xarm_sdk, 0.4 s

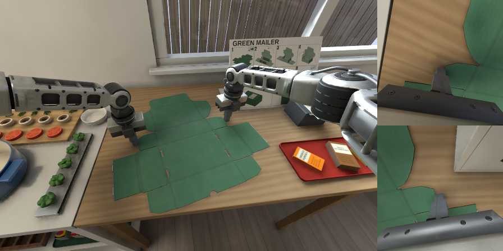R 583 -233 13, 0 -1 -100, 22 -98 1, 0. L 497 150 13, -1 0 -100, 22 -97 -1, 0. Base. Head -7 46. Camera 120 -10 471, 69 -8 -72, -12 -99 0
right.set_servo_cartesian([583.2, -233.2, 13.1, 179.7, 0.1, 12.8])
right.set_gripper_position(0)
left.set_servo_cartesian([497.4, 150.2, 13.4, -179.7, 0.2, 12.9])
left.set_gripper_position(0)
base.move(0.0, 0.0, 0.0)
head.move(-6.8, 45.9)

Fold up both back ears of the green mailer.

right.set_servo_cartesian([580.5, -217.9, 49.3, 180.1, 0.0, 12.8])
right.set_gripper_position(2)
left.set_servo_cartesian([500.4, 137.2, 49.6, -179.9, 0.0, 12.7])
